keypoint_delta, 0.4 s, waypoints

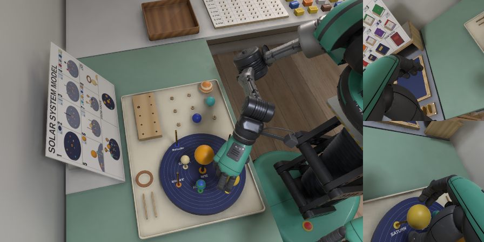R 128 772 311, 2 100 0, -58 1 -82, 52, tips 15 13 124, 23 80 125, 6 80 126, -10 41 65, -22 40 59. L 294 591 111, 0 100 0, 94 0 35, 96, tips 15 12 123, 21 -106 124, 4 -106 125, -12 -107 122, -28 -104 102. Base. Camera 911, -1 84 54, 100 2 0

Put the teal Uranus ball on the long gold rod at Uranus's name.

R499459512497501495502500502t500503500i500498500m500498500r500499501l501499499 L500500500500499498499499500 B500500500
